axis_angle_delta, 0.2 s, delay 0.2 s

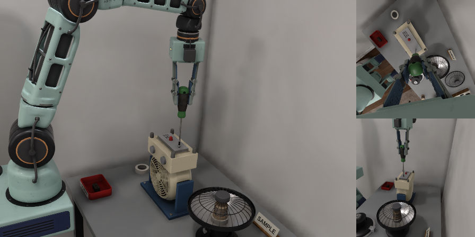R 490 55 403, 1 1 -100, 95 -31 0, 31. Base. Camera -111 -945 841, 47 79 -40, 87 -48 7

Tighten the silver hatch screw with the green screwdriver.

position: -0.1 0.2 -0.5; rotation: 0.00 0.01 -1.00 53.3; gripper: 2.2
base: 0.0 0.0 0.0
